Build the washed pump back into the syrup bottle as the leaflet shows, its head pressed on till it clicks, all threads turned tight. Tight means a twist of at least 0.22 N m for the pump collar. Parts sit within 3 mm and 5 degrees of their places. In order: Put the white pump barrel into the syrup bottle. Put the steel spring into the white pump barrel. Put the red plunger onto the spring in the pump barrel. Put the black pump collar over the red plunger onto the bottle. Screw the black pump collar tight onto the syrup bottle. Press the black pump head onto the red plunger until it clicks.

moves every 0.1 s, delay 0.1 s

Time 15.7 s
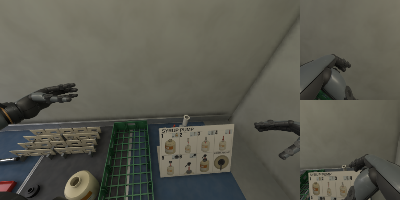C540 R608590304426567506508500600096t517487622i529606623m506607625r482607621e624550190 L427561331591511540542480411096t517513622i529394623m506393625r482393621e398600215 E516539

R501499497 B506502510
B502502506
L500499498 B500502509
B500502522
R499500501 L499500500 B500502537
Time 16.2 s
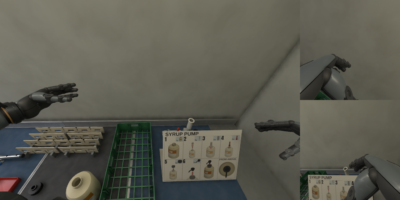C540 R608590304426567506508500600096t517487622i529606623m506607625r482607621e623550190 L427561331591511540542480411096t517513622i529394623m506393625r482393621e397600216 E516539

B500502550
R498500503 L498501501 B500502559
B500502567
B499502572
L499500499 B499502576
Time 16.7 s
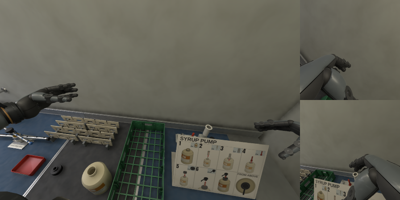C540 R608590305426567506508500600096t517487622i529606623m506607625r482607621e624550190 L427561331591511540542480411096t517513622i529394623m506393625r482393621e398600215 E516539

B499502577
R499500500 B499502577
B499502574
B499502569
B499502560
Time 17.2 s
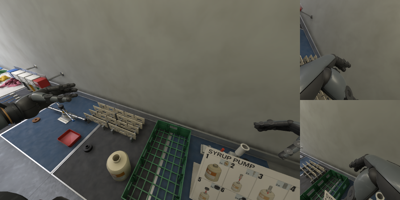C540 R607590305426567506508500600096t517487622i529606623m506607625r482607621e623550191 L427561331591511540542480411096t517513622i529394623m506393625r482393621e398600215 E516539

B499502551
R501500499 B499502540
R502500499 L502500500 B499502527
B499502514
R501500499 L502499500
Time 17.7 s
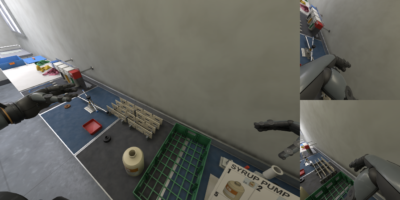C540 R608590304426567506508500600096t517487622i529606623m506607625r482607621e624550191 L427561331591511540542480411096t517513622i529394623m506393625r482393621e398600215 E516539

L501499500
R501500499
hold
hold
B500500500
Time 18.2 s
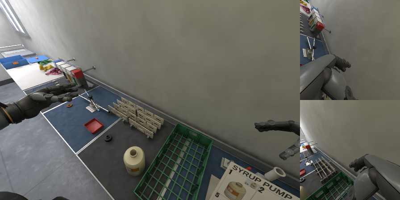C540 R608590304426567506508500600096t517487622i529606623m506607625r482607621e623550190 L427561331591511540542480411096t517513622i529394623m506393625r482393621e397600216 E516539

E490506
E465519
E435535
E413547
E412548
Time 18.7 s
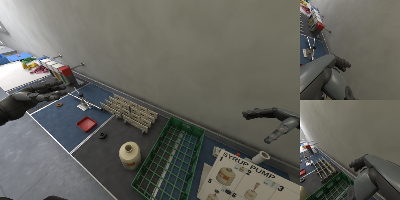C543 R598588317426567498497500600096t517487622i529606623m506607625r482607621e627549205 L416559323586511550551480417096t517513622i529394623m506393625r482393621e399599204 E509543

E433536
hold
hold
hold
hold
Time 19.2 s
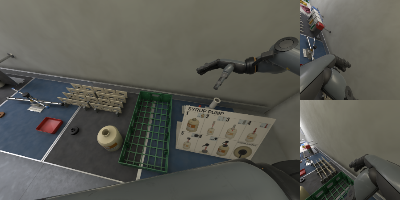C553 R565584345430567474465500594096t517487622i529606623m506607625r482607621e627545249 L390555292565511575576480438096t517513622i529394623m506393625r482393621e412595175 E490553

hold
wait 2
Lt500501499i500498499
Lt500508497i501491496m500495498r500498499
Lt500516492i502484491m500490494r499492495
Lt500520488i502479485m500481487r498485490
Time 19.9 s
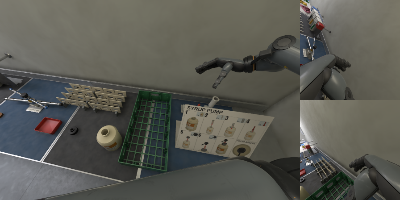C553 R564584346431567474464500593096t517487622i529606623m506607625r482607621e627545250 L389555292565511576576480438096t517517620i529391622m506391624r482392620e413595175 E490553

Lt500517488i502483487m500481486r498483488
hold
Lt500504495i501495494m500493494r499492494
Lr499494495
hold
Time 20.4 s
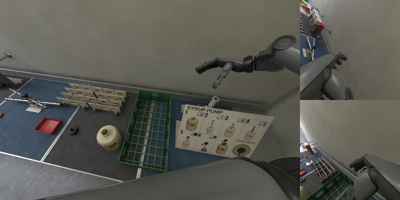C553 R564584346431567474464500593096t517487622i529606623m506607625r482607621e627545250 L389555292565511576576480438096t517536607i532371607m506369608r480373607e413595175 E490553

hold
Rr501490501
Rr504458495 Lt500501499
Rr505437468
Rr504448448
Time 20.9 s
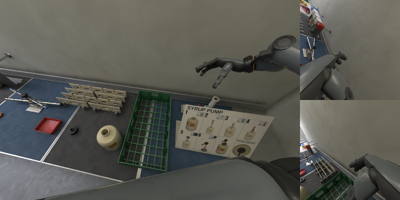C553 R564584346431567474464500593096t517487622i529606623m506607625r485579620e627545250 L389555292565511576576480438096t517536607i532370606m506369607r480369604e413595175 E490553

Rr501476454
Rr500496476
Rr500500492
hold
R506504502500501500500t500506502i499494501m500494500 L507511504500499501500
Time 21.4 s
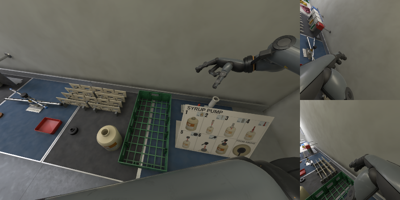C553 R564584346431567474464500593096t517487622i529606623m506607625r487540568e627545250 L389555292565511576576480438096t517536607i532370606m506369607r480369604e413595175 E490553

R516511504500502500500t500511502i499489501m500488500 L517528511500497502500
R524516506500502500500t500512502i499489501m500488500 L525540516500496502500
R527517507500502500500t500512500i499488500m500488500e501513501 L528543518500495503500
R527517507500503500500t500510499i500495500m500490500e501515500 L528543518500495503500
R525518506500503500500i500496500m500495500 L527543517499496503500
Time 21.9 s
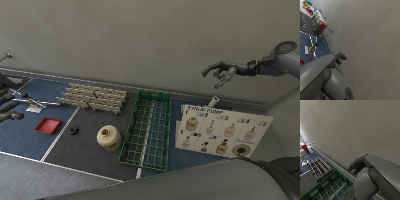C553 R574591349430567476467500595073t517502624i528591625m506592625r487540567e627549250 L399573299559513580581484443096t517536607i532370606m506369607r479369604e423600173 E490553

R524518506500503500500i500496500m500496500 L526544516499496503500
R524516507500503500500t500506500m500497500r500500499 L525545514499496502500
R525517507t500516500i499492500m500492499r500500497 L525546511499496502500
R526517507500502499500t500504501i500499500m500498500r500500499 L525547508500496503500
R526517507500503499500t500495500i500501500m500502500r500500501e499506505 L524548504500496503500
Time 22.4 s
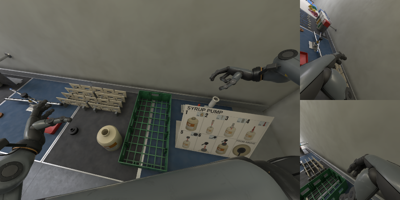C553 R587600353428567479472500596052t517515624i527584625m506583624r487540565e627554252 L413596307552515584586487450096t517536607i532370606m506369607r479369604e437604173 E490553

R525517506500503500500 L522547499500496503500e496489488
R520514505500503500500m500502500 L517542496500496502500e456476486
R515510504 L510534494499497502500e439471492
R511508503500501499500 L505527493499498501500
R511508504500501499500 L506525493500498501500
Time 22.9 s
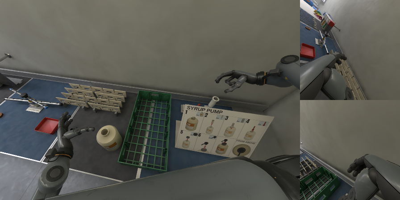C553 R598608356428567483476500597062t517507623i527586625m506586624r487540567e626559255 L422618306545518588589491456096t517536607i532370606m506369607r479369604e426595167 E490553

R517512505500502500500 L510530492501497502500
R523515506500503500500 L514539488500496503500e490501506
R524518506500503500500 L515545483500496503500e495503505
R523519506500503500500 L513546478500496502500e501504503
R521520506 L510540470500496502500e504499497
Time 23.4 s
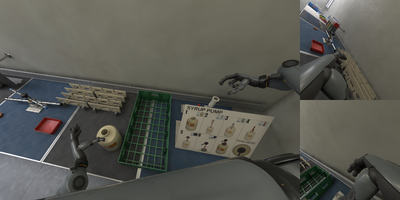C553 R608615359427567485480500598063t517507623i527586625m506586624r487540567e624565259 L428638299538519591592495462096t517536607i532370606m506369607r479369604e418593169 E490553

R520521505 L508531461500496502500e505492491
R518524504500501499500 L505517454500496503500e503482484
R514527503 L501502451500496503500e501472480
R507529502 L500499461500496502500
R500528501 L503505482
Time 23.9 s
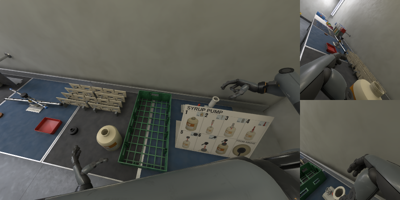C553 R618628361427567487482500598063t517507623i527586625m506586624r487540567e620573268 L431648276530521593595499470096t517536607i532370606m506369607r479369604e420587164 E490553

R497522500 L504508497500499500500
hold
R500502500500500500500
hold
hold
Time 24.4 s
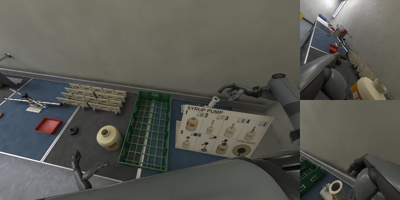C553 R617636361427567487482500598063t517507623i527586625m506586624r487540567e617578271 L432650274528521594596500471096t517536607i532370606m506369607r479369604e422585162 E490553

R499500500 L500500502
R495503500 L505501513
R490507499 L510502524
R487509498 L512503530
R487509498 L511503530
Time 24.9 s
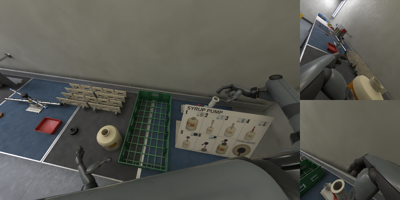C553 R614638361427567487482500598063t517507623i527586625m506586624r487540567e617579270 L435651281528520594596500471096t517536607i532370606m506369607r479369604e424590164 E490553

R487509498 L511503530
R486509498 L510503531
R487510498 L509504530
R489509498 L508503528
R493505499 L506502518
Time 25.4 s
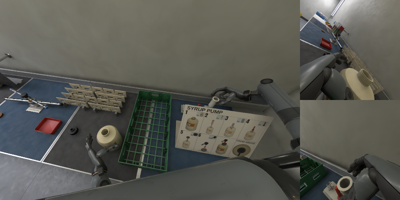C553 R607643360427567487482500598063t517507623i527586625m506586624r487540567e618581266 L440652297528520594596500471096t517536607i532370606m506369607r479369604e431602172 E490553

hold
hold
R500500499
hold
R500500500
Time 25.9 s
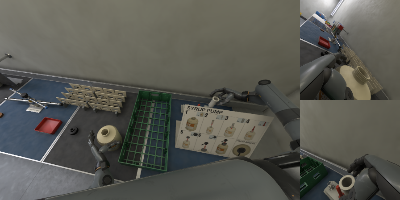C553 R606643360427567487482500598063t517507623i527586625m506586624r487540567e617582265 L441653300528521594596500471096t517536607i532370606m506369607r479369604e433605175 E490553

Rt500507500i500495500m500494500 Lt500495504i499506505m500506505r501506505
Rt500512500i499489500m500489500 Lt500491508i499511509m500511509r501512509
Rt500513500i499489500m500488500 Lt500488509i499511509m500512510r501512510
Rt500511500i499488500m500488500 Lt500491507i499511508m500512509r501512509
Rt500509500i499487500m500488500 Lt500501500i499511508m500512508r501511508
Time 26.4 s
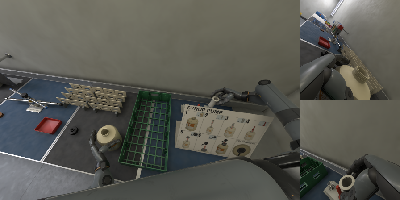C553 R606643360427567487482500598040t517519624i526575625m506575624r487540567e617582265 L441653300528521594596500471096t517527614i531381615m506380617r481380613e433605175 E490553

Rt500509500i499487500m500488500 Lt500507494i499511507m500513507r501513506
Rt500501500i500499500m500496500 Li499511506m500513504r501513504
Rt500505499i500499499m500501499r500500499 Li499513504m500499499r501512502
Rt501512497i500498498m500500498r500500497 Li499511502r500497499
Rt501515497i500494498m500497498 Lt500493505i500499500m500500501r500501500
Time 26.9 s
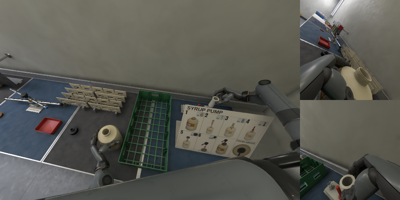C553 R606643360427567487482500598030t517522624i525568625m506568625r487540566e618582265 L441653300528521594596500471096t517534609i529398624m506391623r482397621e433605175 E490553

Rt501512497m500495498r500500497 Lt499488508i501497499m500506502
Rt501514497i499491498m500492498r500500497 Lt499485510i500501501m500508503r500504501
R500494500r500500497 Lt499490505i500505502m500505501r500504501
R500484500r500500497e507489496 Lt500494503i499509503m500509501r500505501
R500477500r500500497 Lt500492503m500509500r500505501
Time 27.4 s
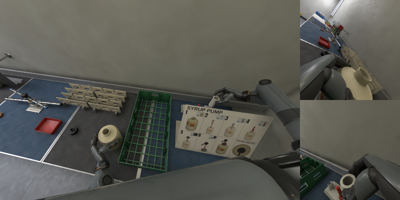C553 R606642360427567487482500598027t517524623i525567624m506567624r487540561e618581265 L441653300528521594596500471096t517522618i529397625m506394625r482397621e433605175 E490553

R499475500 Lt500489503i499511502m500511500r500505501
R499475501r500501497
R500476501
R500482500 Lt498492502m500511501r500505501
R500491500r500501499
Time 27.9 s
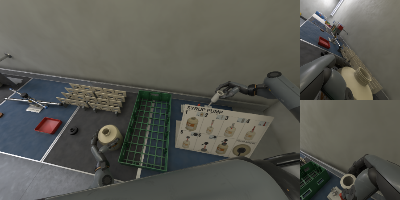C553 R606629360427567487482500598027t517524624i525567624m506567624r487541557e622574262 L441652300528521594596500471096t518520618i529399625m506395624r482398621e433605175 E490553

hold
Lt497493502
hold
R493491500500498500500
R482475500500494500500
R468468500500491499500e505482500
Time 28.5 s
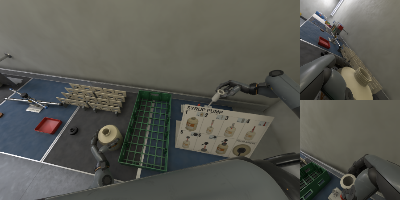C553 R605627360427567486481500598027t517524624i525567624m506567624r487542557e622572261 L441652300528521594596500471096t518520618i528400625m506396624r482398621e433605175 E490553

R456473500500490499500e504482502 L499500500
R449481500500490499500
R447484500501490500500
R447486500501491500500
R447486499500491500500
